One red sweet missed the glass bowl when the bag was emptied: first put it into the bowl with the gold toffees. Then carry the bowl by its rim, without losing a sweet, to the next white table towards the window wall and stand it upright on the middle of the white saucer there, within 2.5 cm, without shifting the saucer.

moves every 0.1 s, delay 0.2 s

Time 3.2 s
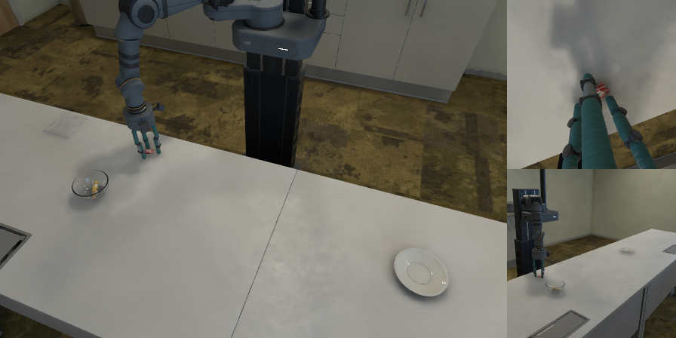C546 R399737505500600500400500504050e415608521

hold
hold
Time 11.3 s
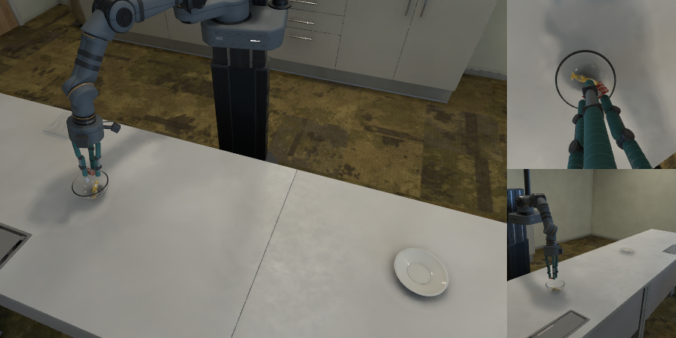C546 R364717459483597486407489536029e402606505

R498523497
R499519499499499501500
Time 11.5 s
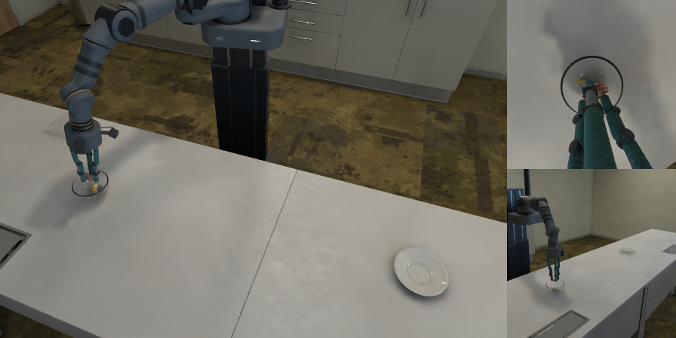C546 R363720455483598486407489536029e403612504

R499515500
R500511500
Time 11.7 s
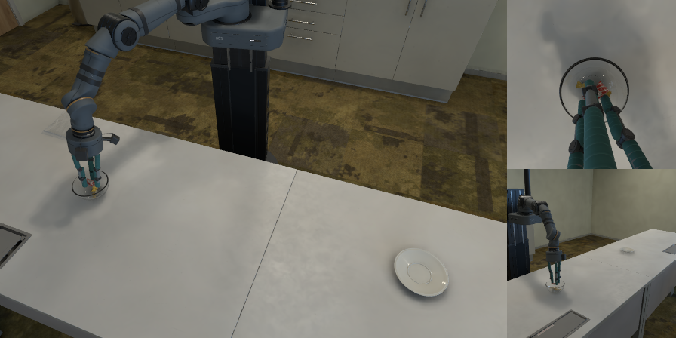C546 R363726455483598486407489536029e403618503

hold
hold
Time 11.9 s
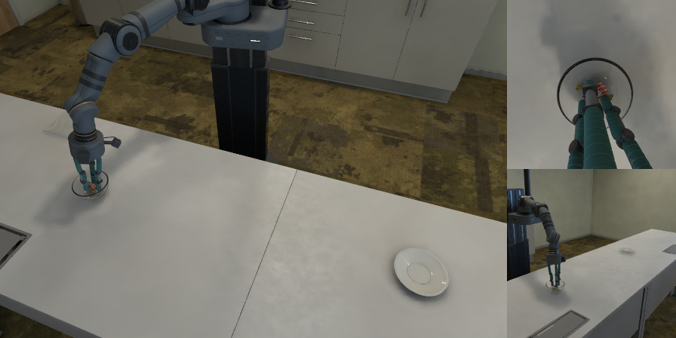C546 R363729455483597486407489535029e403621503

R500500500
hold
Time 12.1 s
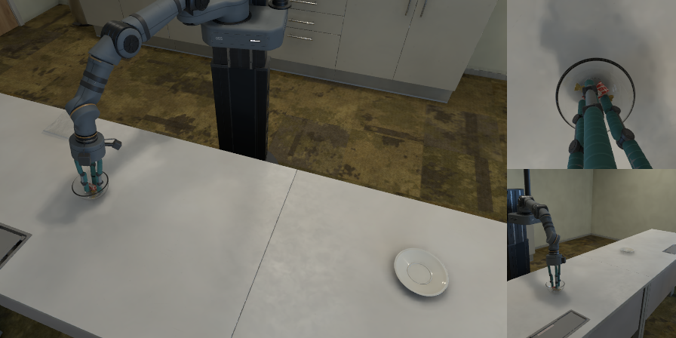C546 R363730455483597486407489535029e404622503

R500500500500500500510
R500500500500500500509
hold
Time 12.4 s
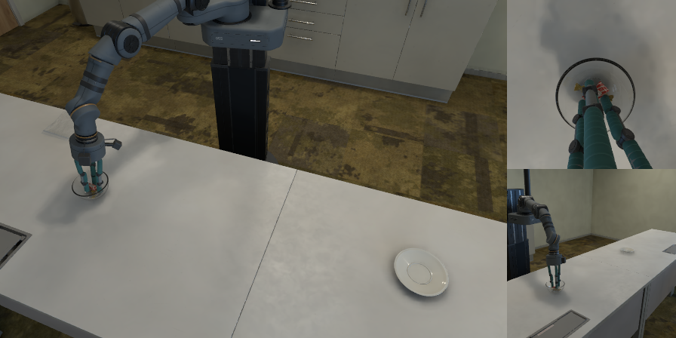C546 R363730455482597486407489535029e404623503

hold
hold
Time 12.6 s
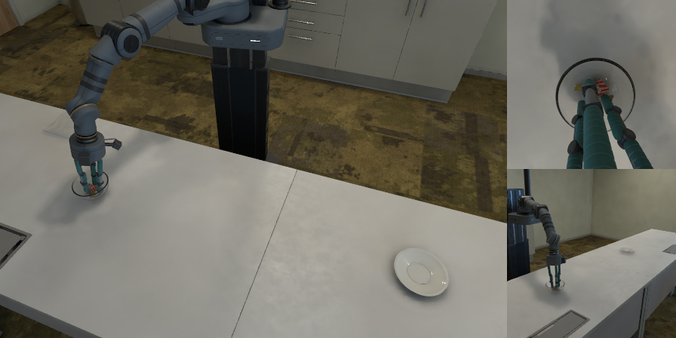C546 R363730455482597485407489535036e404622503

hold
R501489501
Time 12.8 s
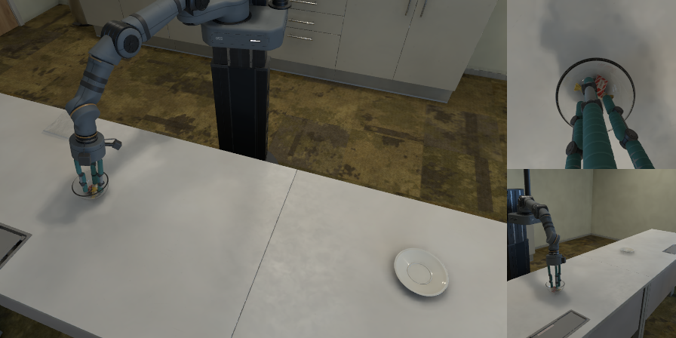C546 R363730455482597486407489535038e404622503

R504477503
R509472508
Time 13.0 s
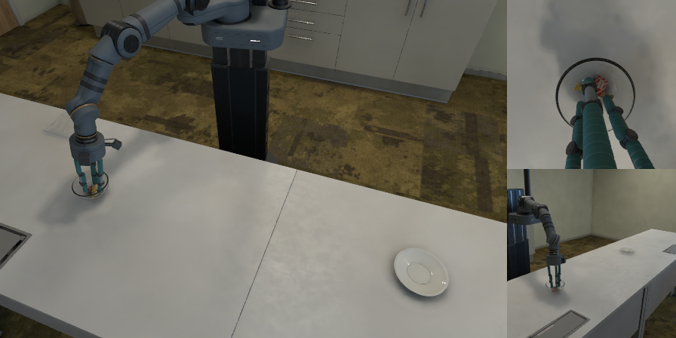C546 R363730455483597486407489535038e404622503

R514476514
R520487518
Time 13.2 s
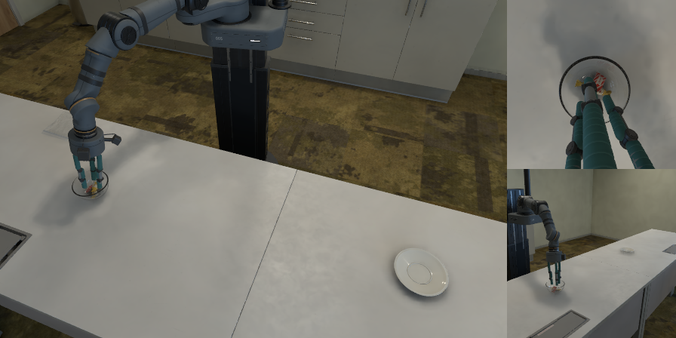C546 R364726455482597485407488535038e403616503

R522501520
R515515514
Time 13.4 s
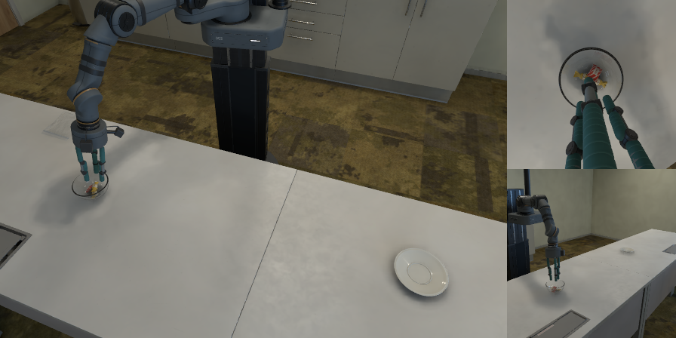C546 R367720458482597485407488536038e404607504

R506524506
R500524501
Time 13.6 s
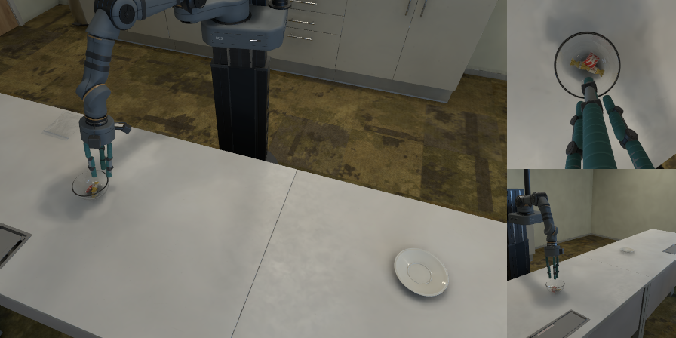C546 R372720463482597485407488535038e405602505

R497517498
R499508499
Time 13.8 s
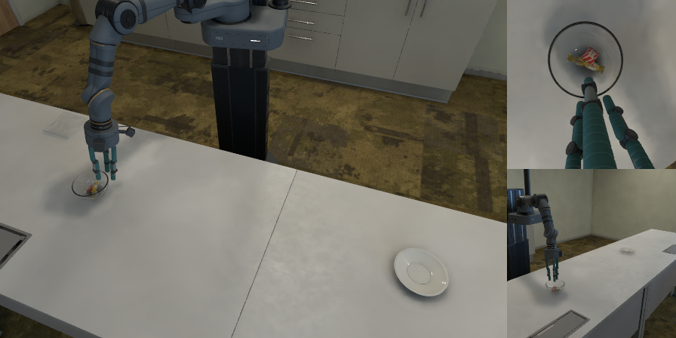C546 R373725464482597485407489536038e405605504

R500502500
R500500500
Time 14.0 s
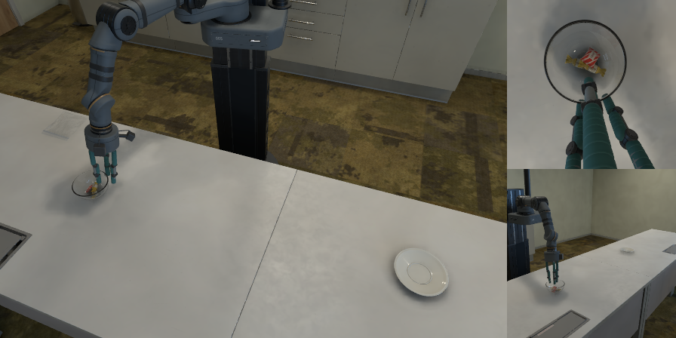C546 R372729463483597486407489536038e404609504

hold
R500500500500500500469
hold
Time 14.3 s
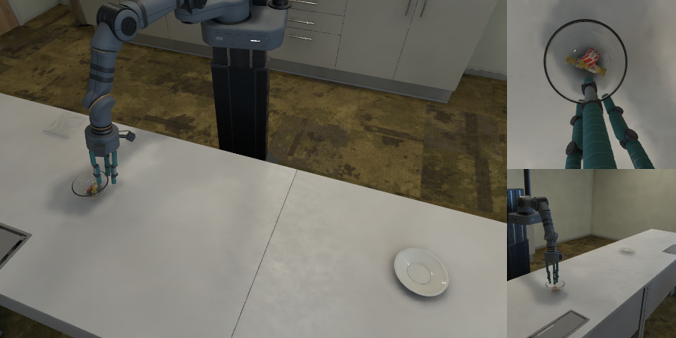C546 R372729463483597485407489536038e404610504

R500500500
hold
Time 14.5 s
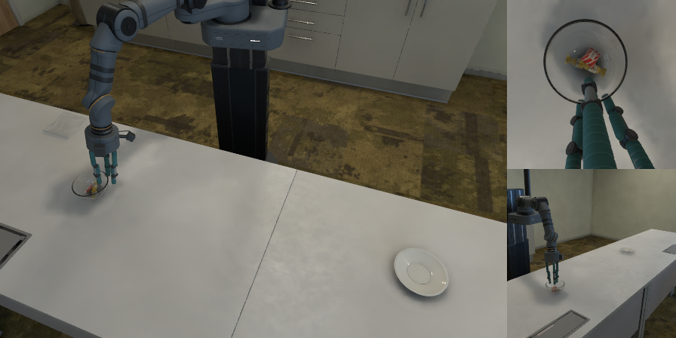C546 R372729463483597486407489536038e404610504

hold
hold
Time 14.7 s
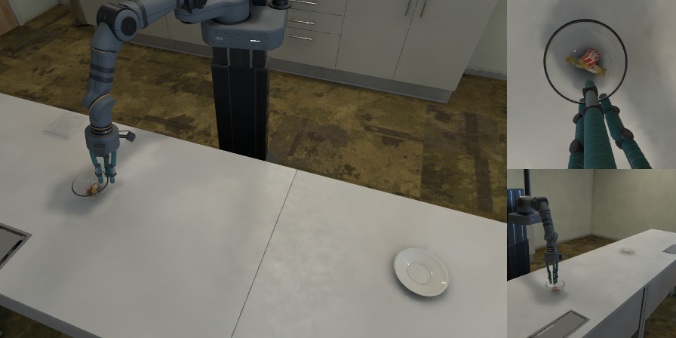C546 R372729463483597485407489535023e404610504

hold
R500500500500500500497
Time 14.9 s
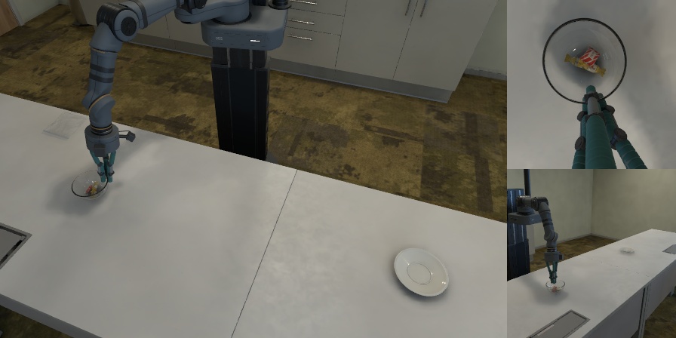C546 R372729463482597485407489536008e404610504

hold
hold
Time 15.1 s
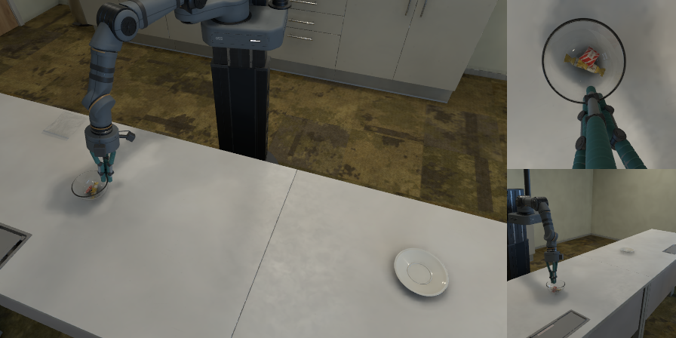C546 R372729463482597485407489536008e404610504

hold
hold
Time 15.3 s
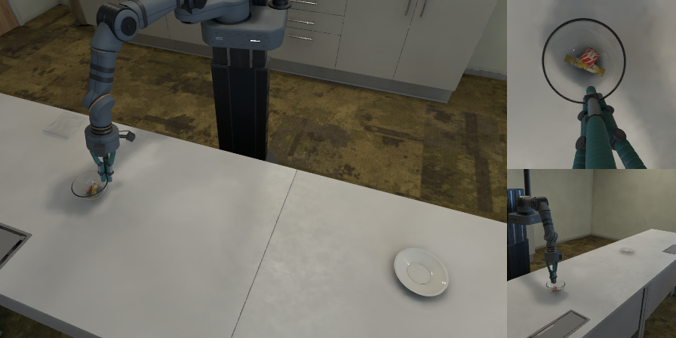C546 R372729463482597485407489536007e404610504

R505492499
R511483498
R519474495
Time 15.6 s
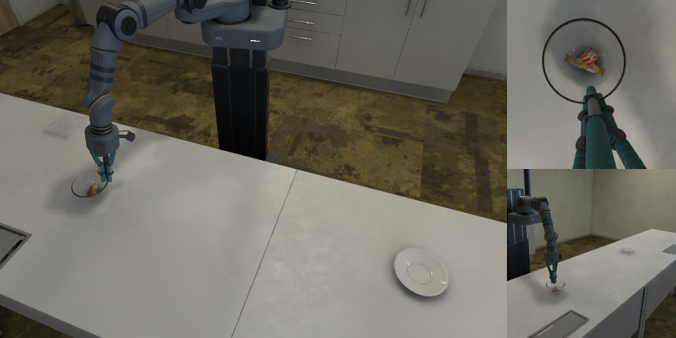C546 R372729463482597485407489536007e404610504

R529471494
R538472491e525471494
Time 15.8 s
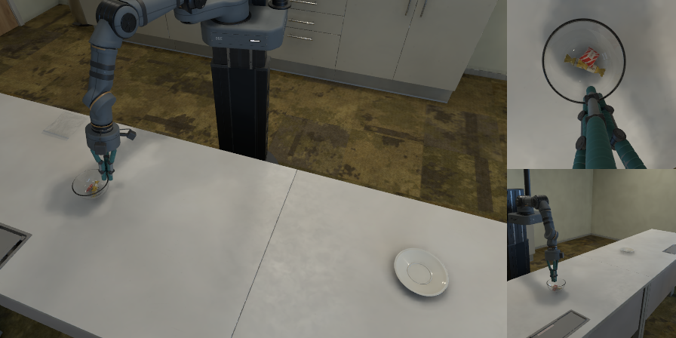C546 R374726463482597485407489536007e406606503

R545478489e530476494
R549485489
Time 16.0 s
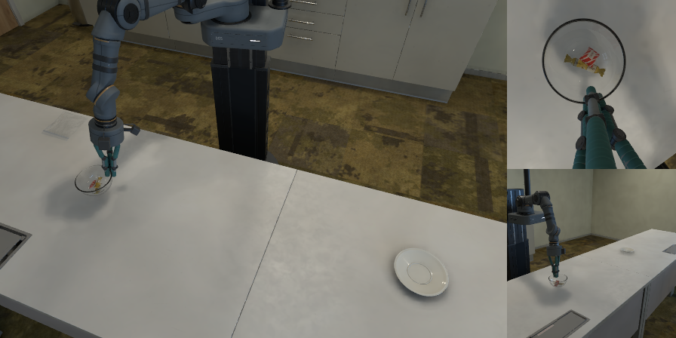C546 R380720462483597485407489536007e409599502

R552490489
R553495488500500500500
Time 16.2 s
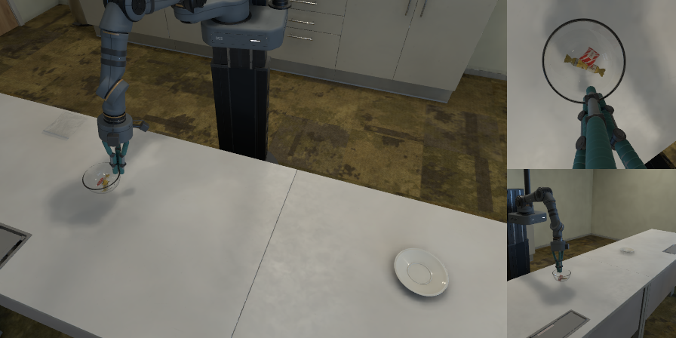C546 R390715459483597485407489535007e416594501

R552498488
R552500489
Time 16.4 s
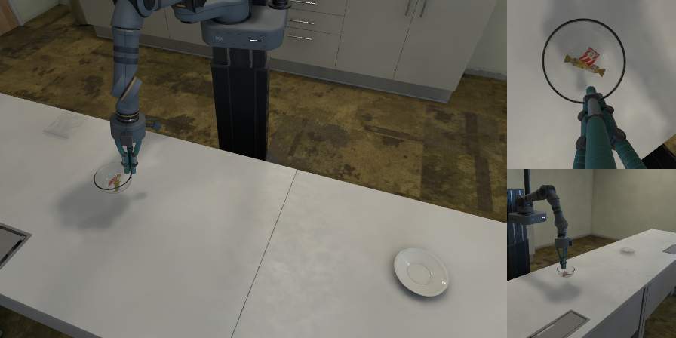C546 R399713458483597485407489536007e424591498

R552500488
R551500488
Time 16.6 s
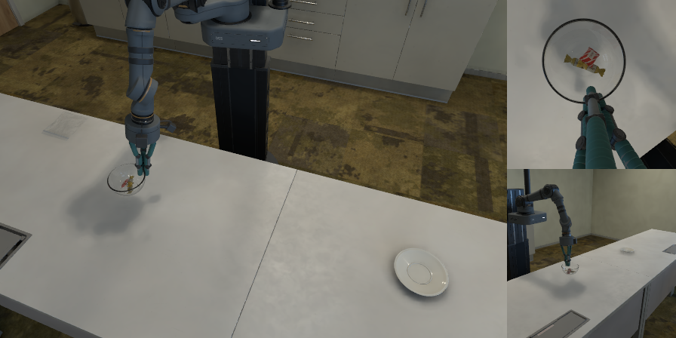C546 R413712454482597485407489536007e432590496

R548499489
R540499491
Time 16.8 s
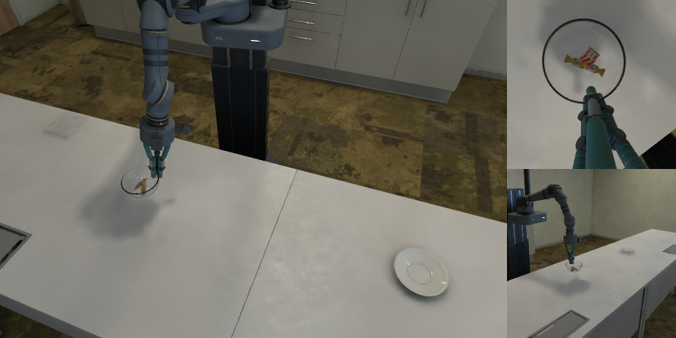C546 R422712453483597485407489536007e440590494

R530500493
R516500497
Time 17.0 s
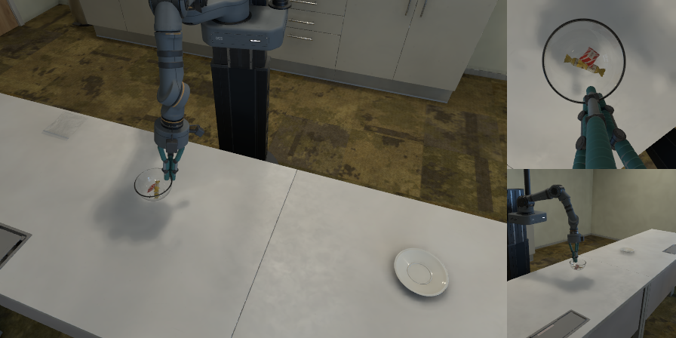C546 R436712450483597486407489536007e447590492

hold
hold
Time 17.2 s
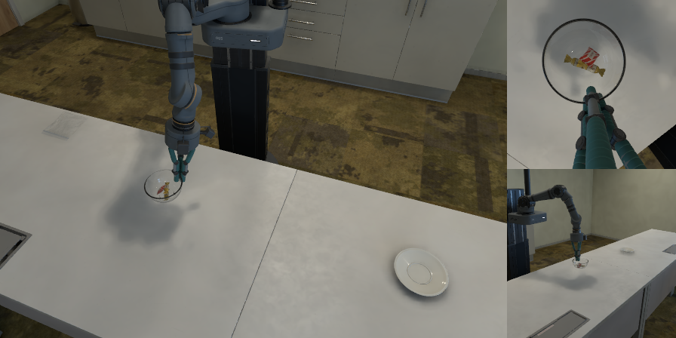C546 R443712448483597486407489536007e452591491

hold
hold
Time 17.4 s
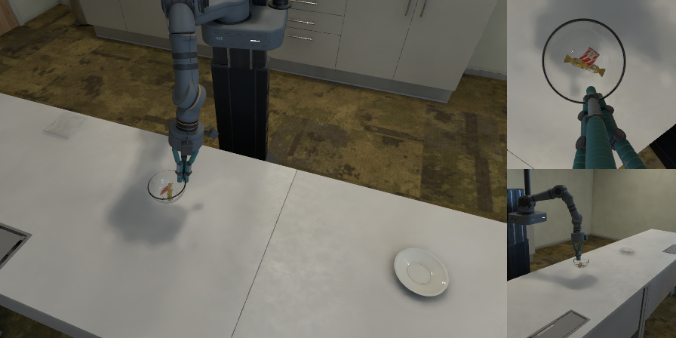C546 R444712448483597486407489536007e453591491

B501504501
B503511503
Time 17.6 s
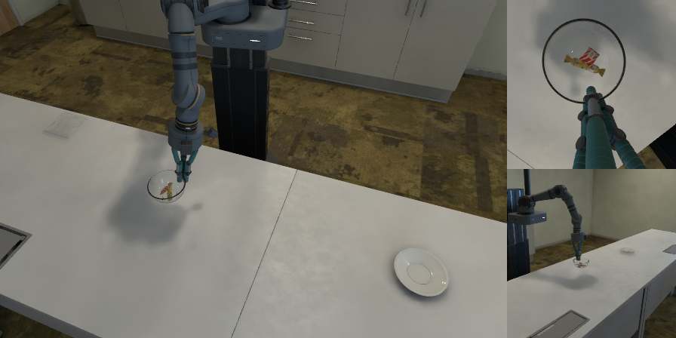C546 R444712448483597486407489535007e453591491

B504518505
R503500499500500501500 B505526507
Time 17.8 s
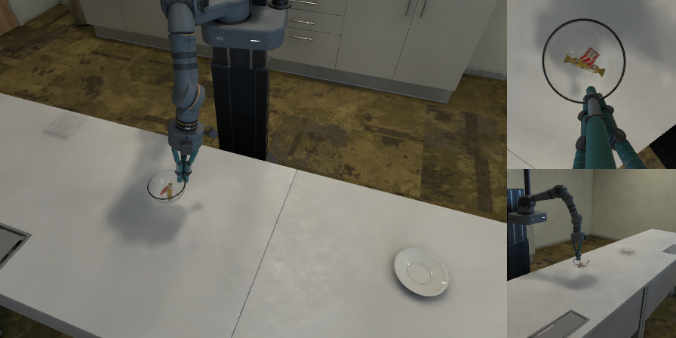C546 R444712448483598486407489535007e454591491

B507533508
R501499499 B508539510
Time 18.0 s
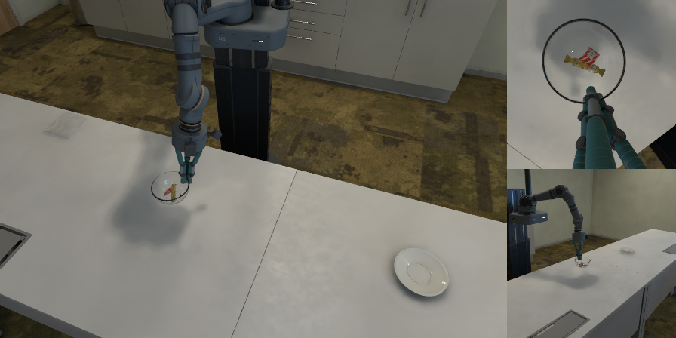C546 R448712446483598485407489535007e458591489

B510545512
B512550514
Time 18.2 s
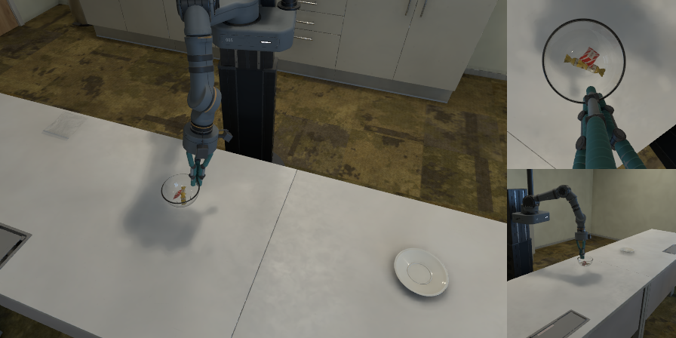C546 R458712443483597485406489534007e466591486

B513555515
B515559515
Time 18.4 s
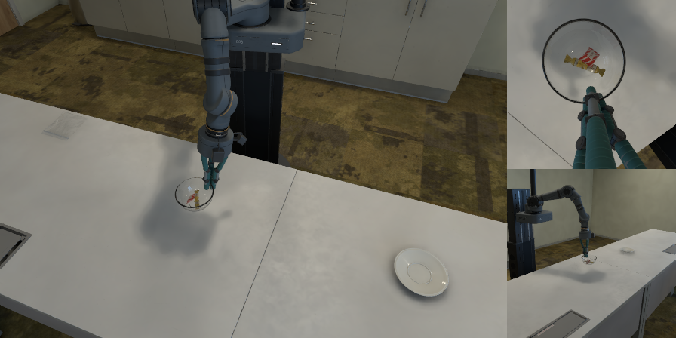C546 R469712439483597485406489532007e477591482

B517563516
B518565517
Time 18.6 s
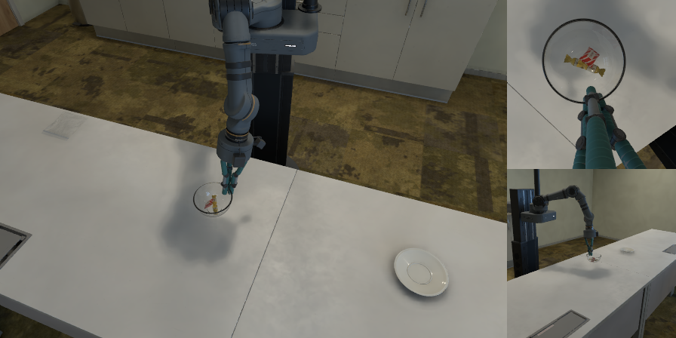C546 R485712434484597485405489530007e491591478

B519566518
B520567518
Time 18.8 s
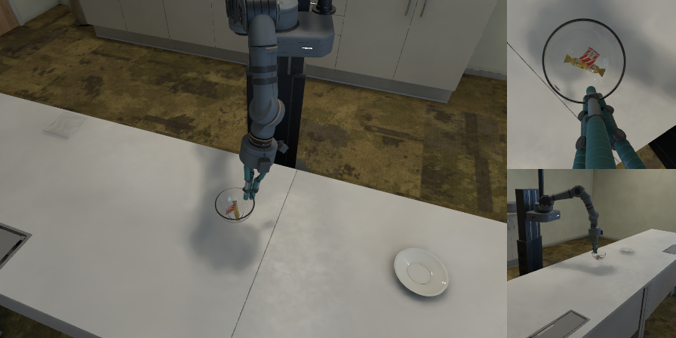C546 R502712428484597484405489528007e507591472

B522567518
B523566518
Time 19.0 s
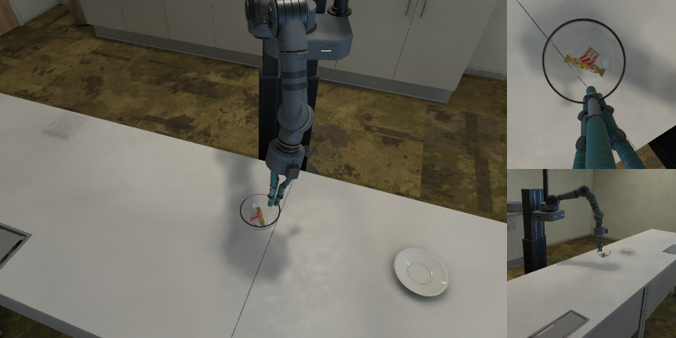C546 R520712423484597484404489525007e525591467

B522565518
B522562517
